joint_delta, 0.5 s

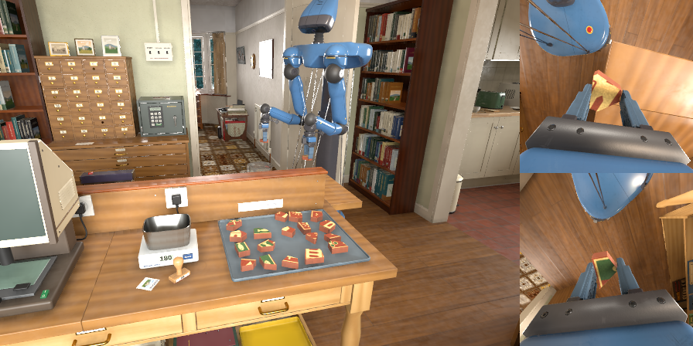R joints 11 -23 137 0 -114 19, 273 -252 98, 0 0 -100, 50 87 0, 38. L joints 9 -24 137 0 -113 -25, 270 246 98, 0 0 -100, 27 96 0, 51. Torso joints 691. Base. Camera 1488 1667 642, -49 -80 -34, -85 52 0

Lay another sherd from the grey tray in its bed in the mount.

R497499502499500503464 L504500500501500496490 B589395579
